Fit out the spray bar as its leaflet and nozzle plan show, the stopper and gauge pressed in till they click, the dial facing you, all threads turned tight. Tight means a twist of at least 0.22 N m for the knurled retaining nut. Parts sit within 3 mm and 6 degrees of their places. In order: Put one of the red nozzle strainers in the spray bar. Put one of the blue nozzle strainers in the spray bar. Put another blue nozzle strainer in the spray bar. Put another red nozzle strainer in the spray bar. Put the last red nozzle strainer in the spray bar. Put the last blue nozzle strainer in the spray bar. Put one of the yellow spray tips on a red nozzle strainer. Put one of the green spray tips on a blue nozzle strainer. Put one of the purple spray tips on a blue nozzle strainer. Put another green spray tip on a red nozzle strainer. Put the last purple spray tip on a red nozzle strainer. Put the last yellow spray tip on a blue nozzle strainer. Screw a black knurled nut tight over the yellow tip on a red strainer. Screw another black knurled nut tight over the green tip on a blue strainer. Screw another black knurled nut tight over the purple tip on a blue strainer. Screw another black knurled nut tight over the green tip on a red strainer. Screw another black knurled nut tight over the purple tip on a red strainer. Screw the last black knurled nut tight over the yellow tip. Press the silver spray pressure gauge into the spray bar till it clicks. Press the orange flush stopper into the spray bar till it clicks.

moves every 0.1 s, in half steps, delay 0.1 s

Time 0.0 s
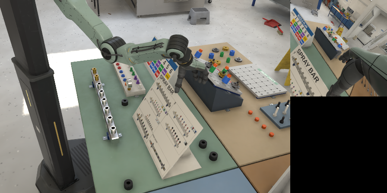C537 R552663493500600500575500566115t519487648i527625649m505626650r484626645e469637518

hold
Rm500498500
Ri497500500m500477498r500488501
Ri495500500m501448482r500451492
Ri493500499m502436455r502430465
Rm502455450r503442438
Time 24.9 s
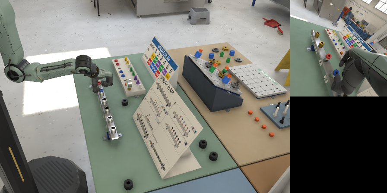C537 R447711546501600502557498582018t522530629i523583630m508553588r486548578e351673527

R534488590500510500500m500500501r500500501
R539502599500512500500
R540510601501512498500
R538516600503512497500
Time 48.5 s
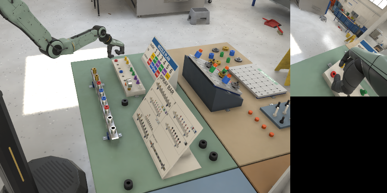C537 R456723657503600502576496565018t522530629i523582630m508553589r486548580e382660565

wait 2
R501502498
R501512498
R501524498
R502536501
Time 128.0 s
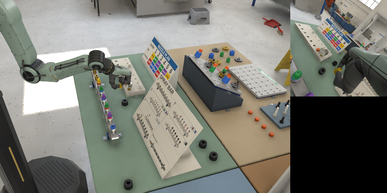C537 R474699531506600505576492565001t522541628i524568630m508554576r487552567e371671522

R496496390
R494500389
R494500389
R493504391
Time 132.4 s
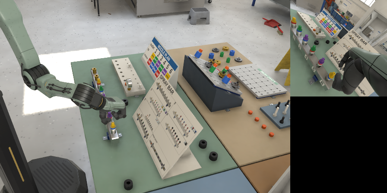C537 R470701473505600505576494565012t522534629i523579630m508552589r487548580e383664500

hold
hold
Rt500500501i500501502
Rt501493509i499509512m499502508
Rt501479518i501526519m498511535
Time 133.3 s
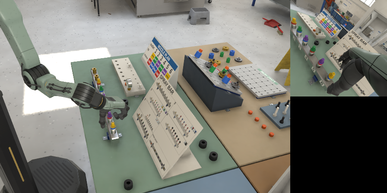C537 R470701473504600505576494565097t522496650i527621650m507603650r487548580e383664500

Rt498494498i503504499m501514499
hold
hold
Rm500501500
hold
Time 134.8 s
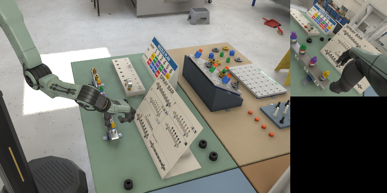C537 R476702469503600504582495557072t519511649i531602650m508604650r487548580e386662499

R499500502t500502500i500495500m500495500
Rt500501500m500496500
Ri500498500m500499500 B494500496
Rt500499500 B482500486
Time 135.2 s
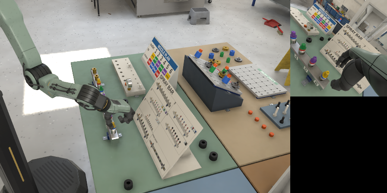C537 R476702470504600504582495556057t519518649i531594650m508595650r487548580e386662499

Rt500499500 B469501476
Rt500505500i500497500m500497500r500500499 B460501471
R491496490t500502500i500499500m500499500r499500500 B459501471
R497498497t500501500r500500501 B465501475
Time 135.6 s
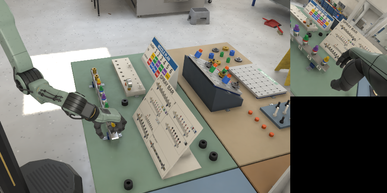C537 R465702451504600503586495551055t519519649i531593650m508593650r487548580e377662487

Rr500500501 B477500483
R508502512 B491500495
hold
hold
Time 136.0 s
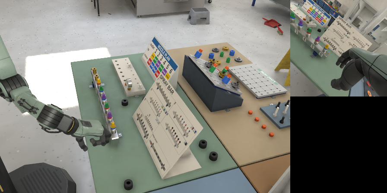C537 R453702437505600504588494546054t519520649i531593650m508593650r486548580e368662477

hold
hold
hold
hold
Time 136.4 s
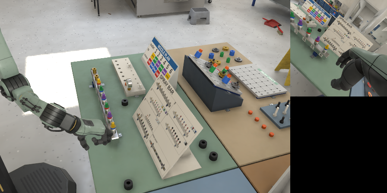C537 R454702438504600503589495546054t519520649i531593650m508593650r486548580e368663478

hold
R508504497500506500500
R516506487500512500500
R526510478499518502500
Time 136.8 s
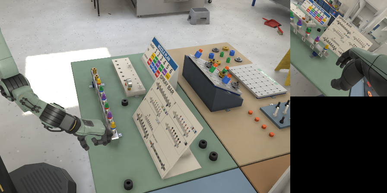C537 R455703437504600503589495544054t519520649i531593650m508593650r486548580e368662478

R537514474499526502500
R547518470497532501500
R551520467497536501500
R551518467497536501500
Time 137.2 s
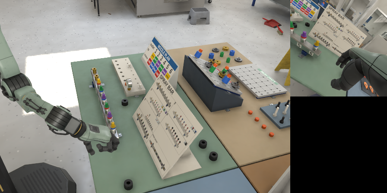C537 R463706431503600502596497527054t519520649i531593650m508593650r486548580e371661476

R549518466497536501500
R550520464497536501500
R550520464498536499500
R550522464498536499500
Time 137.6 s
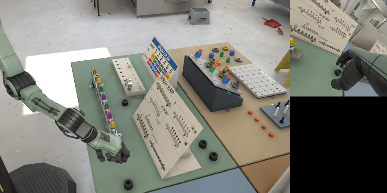C537 R474710424501600501600499500054t519520649i531593650m508593650r486548580e378657474

R551524467497536501500
R549526466497534501500
R545530469497532501500
R531534478498524499500
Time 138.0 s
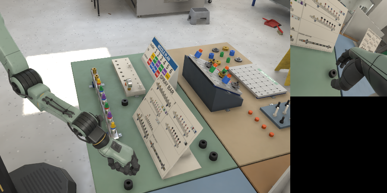C537 R485716416500600501597500474054t519520649i531593650m508593650r486548580e386652471

R518536488498514499500
R507528494
R503512499
R500506500
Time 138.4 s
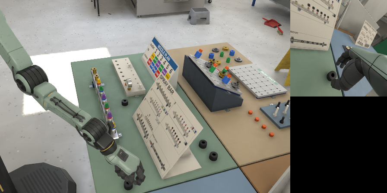C537 R490723413499600501593501462054t519520649i531593650m508593650r486548580e392646469

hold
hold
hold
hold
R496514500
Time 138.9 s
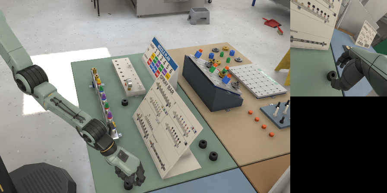C537 R490723413500600500593500462054t519520649i531593650m508593650r486548580e392646469

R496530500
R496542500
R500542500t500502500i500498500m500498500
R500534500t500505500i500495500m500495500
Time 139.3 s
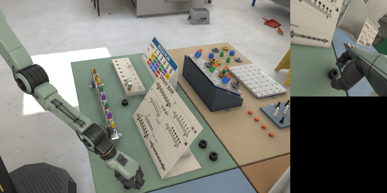C537 R489731413500600500593501462054t519520649i531593650m508593650r486548580e393645468

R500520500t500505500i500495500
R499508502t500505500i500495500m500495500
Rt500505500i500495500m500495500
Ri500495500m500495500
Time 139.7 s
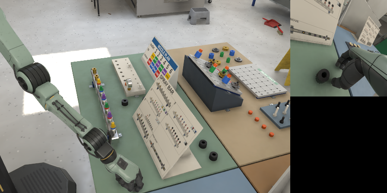C537 R489734413500600500593500462042t520525649i531586650m508587650r486548580e396642466

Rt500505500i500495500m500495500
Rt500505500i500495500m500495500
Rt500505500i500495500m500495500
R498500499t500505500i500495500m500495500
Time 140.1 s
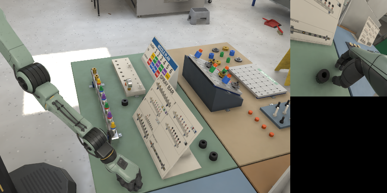C537 R489734413500600500593500462030t520531649i531580650m508580650r486548580e396642466

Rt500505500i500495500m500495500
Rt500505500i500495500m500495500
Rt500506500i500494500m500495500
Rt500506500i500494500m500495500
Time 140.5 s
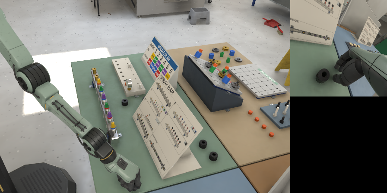C537 R489734413500600500593500462017t520537649i531574650m508574650r486548580e396642466

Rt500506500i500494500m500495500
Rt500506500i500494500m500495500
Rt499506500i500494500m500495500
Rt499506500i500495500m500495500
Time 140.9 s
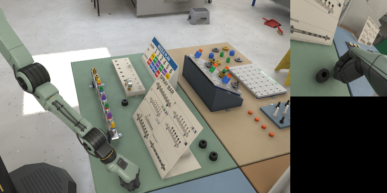C537 R489734413500600500593500462003t520545649i531566650m508568650r486548580e396642466

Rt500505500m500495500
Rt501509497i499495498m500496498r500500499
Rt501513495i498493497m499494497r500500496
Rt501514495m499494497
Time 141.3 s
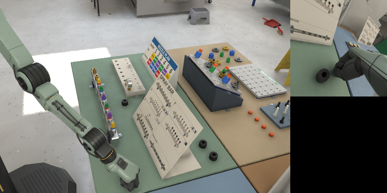C537 R489734413500600500593500462000t519551649i531562650m508563649r486548580e396642466

Ri498494498r500500496
R500498500t501508498i499496499m500497499r500500497
R500490500t501498499i500504500m501505500r500500499
R498478504500496500500t500481501i502518501m501517501r500500503
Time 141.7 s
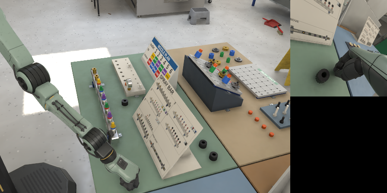C537 R489734413500600500593500462000t519551648i531562650m508562649r486549575e396642466

R496466509500488500500t500471500i503531501m500523501r500500505
R492460514500480500500t500472500i500525500m500524500
R490464518500474500500t500484500i498514499m500515500
R492470520500470500500i498504499
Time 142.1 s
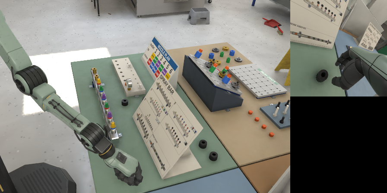C537 R488727415500600500596500473047t519523649i532590651m508588650r486548579e391647468

R492478520502468501500t500498500
R492480520502470501500
R492482520502470501500
R491484522502470501500
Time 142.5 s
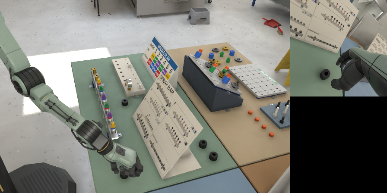C537 R486722420500600499600500496053t519520649i531593650m508592650r486549579e389649469

R492488520500472500500
R492496518500474500500
R494510515502480501500
R495518511502486501500
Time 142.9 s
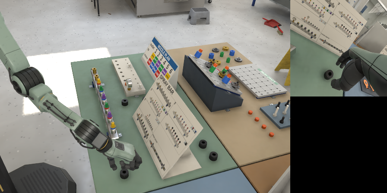C537 R484720424500600499599500517053t519520649i531593650m508592650r486549579e389648468

R498516506
R499510502
R500504500
hold
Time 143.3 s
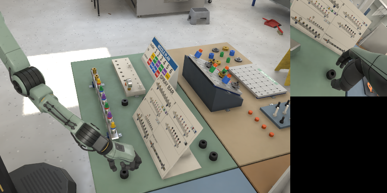C537 R484723425500600500598500521053t519520649i531593650m508592650r486549579e390647467

hold
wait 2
R500510504
R501522507
R502530505
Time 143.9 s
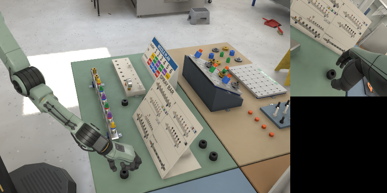C537 R484724425500600500598500521053t519520649i531593650m508592650r486549579e390647467

R501536503501498498500
R502534501
R500530500500500500500t500502500i500498500m500498500
R500520500t500505500i500495500m500495500
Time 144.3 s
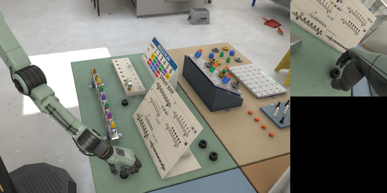C537 R484732426500600500598500522054t519520649i531593650m508592650r486549579e393644465

R500512500t500505500i500495500m500495500
R500504500t500504500i500495500m500495500
Rt500504500i500495500m500495500
Ri500495500m500495500
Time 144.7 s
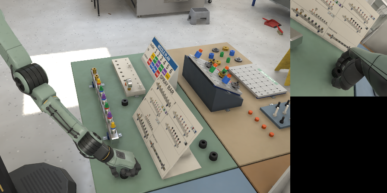C537 R484735426500600500598500522043t519525649i531587650m508587650r486549579e395641463

Rt500504500i500495500m500495500
Rt500504500i500495500m500495500
Rt500504500i500495500m500495500
Rt500499500i500494500m500494500
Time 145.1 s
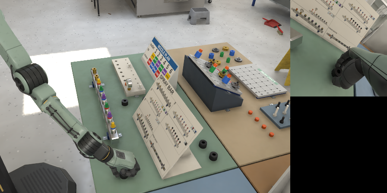C537 R484735426500600500598500522033t519529649i531581650m508581650r486549579e395641463

Rt501511498i499495499m500495498r500500499
Rt502524494i499491497m499491496r500500496
Rt503534489i498487495m499488494
Rm499487494r500500496
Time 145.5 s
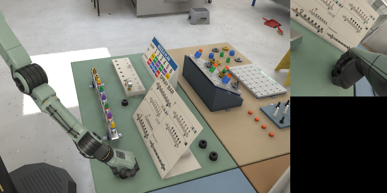C537 R484735426500600500598500522029t520530649i531579650m508578650r486549578e395641463

Rt503532490i498484495m499484494r500500497
Rt502530490i498483495r500500497
Rr500501497
hold
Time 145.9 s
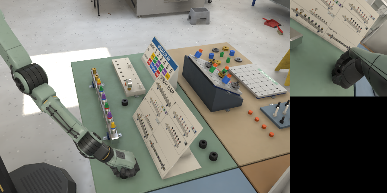C537 R484735426500600500598500522028t520532648i531579650m507578650r486549573e395641463

R500498500t503531490r500501497
R500486500
R500474504r500501497
R502464522500496500500
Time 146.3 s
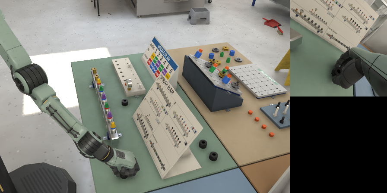C537 R484733426500600500598500521027t520531648i531578650m507578650r486550570e394642464

R505456541499492502500
R508452558499490502500
R512452576499488502500
R512452592501486503500
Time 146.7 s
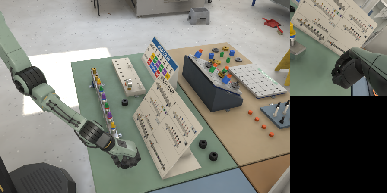C537 R485724434500600499597500526027t520531648i531578650m507578650r486551568e389649471

R511452598501484503500
R509456599501482503500
R504458599502480501500
R499460601502480501500
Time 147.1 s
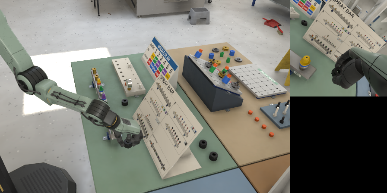C537 R488714454499600499593502537027t520531648i531578650m507578650r486551568e387655481

R494464602501480503500
R487468603501480503500
R479470602501478503500
R469474600501478503500t502531490r500501499
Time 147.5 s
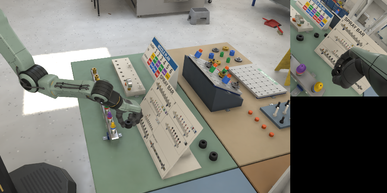C537 R486705477498600498586502551027t520531648i531578650m507578650r486551568e384659490

R461478599502478501500
R454482596502476501500
R448484593502476501500
R446484592502476501500
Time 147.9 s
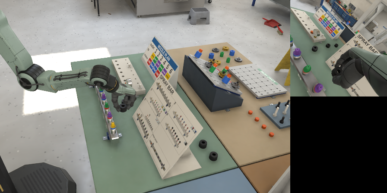C537 R478700498498600497576503565027t520531648i531578650m507578650r486552567e378663498

R444484592502476501500
R446486592504478502500
R446486592504478502500
R446486592502478501500
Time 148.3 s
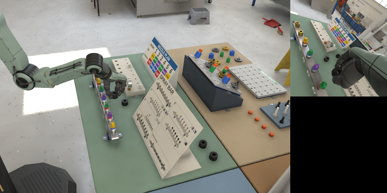C537 R466696518499600498564502577027t520531648i531578650m507578650r486552567e370667504

R447488595502478501500
R447490595504478502500
R446492592504480502500
R449496591503480499500
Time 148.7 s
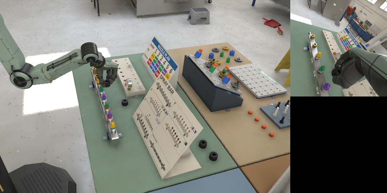C537 R454693539500600498551502586027t520531648i531578650m507578650r486552567e364669510

R450504590502480501500
R456510579504484502500
R467518558504488502500
R479522535502492501500
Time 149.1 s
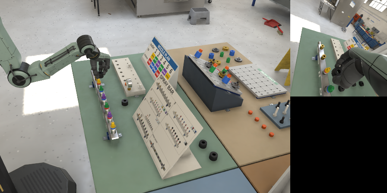C537 R443694558500600499538501592027t520531648i531578650m507578650r486552567e358670513

R491516516
R498510504
hold
hold
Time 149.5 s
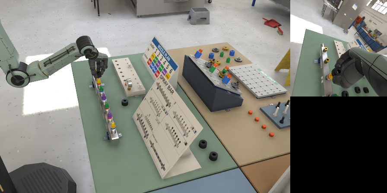C537 R440697563500600499535501594027t520531648i531578650m507578650r486552567e356671514

hold
hold
hold
R500514500t501531490i497483495m500485494
R500528500498500499500
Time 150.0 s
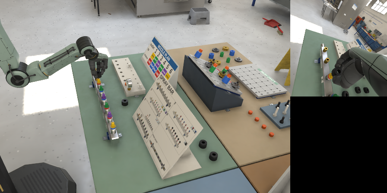C537 R440698563500600500535500594027t520531648i531578650m507578650r486552567e356671514

R499536502
R499538502
R500530500
R500518500501500498500
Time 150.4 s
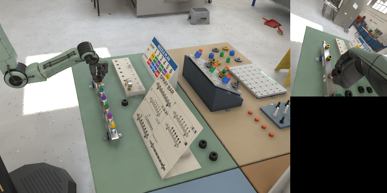C537 R440706563500600499535501594028t518531648i530578650m507578650r486552567e354671513

R500514500
R500516500
R500516500
R500514500
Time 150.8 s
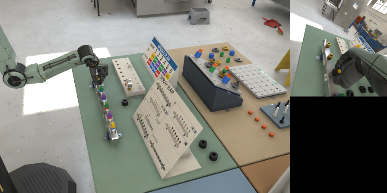C537 R440709563500600499535501594028t518531648i530578650m507578650r486552567e353671513

hold
hold
R501502498
hold
R501502498500504500500t503532489m500484493
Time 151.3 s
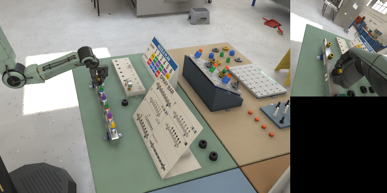C537 R440711563501600499535500594028t519531648i531578650m508578650r486552567e352671513

R501502498500528500500
R501502498498552499500t503533489i497482494
R501500498498562499500
R501500498500562500500
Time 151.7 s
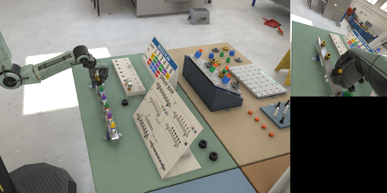C537 R440711563500600499558501582028t519531648i530578650m508578650r486552567e347672512

R501502498500562500500t503532489i498483494
R501502498500560500500t501516496i499492498m500492497
R501500498498558499500t500501500i500501500m500500501
R499500497498548499500t500499500m500501500
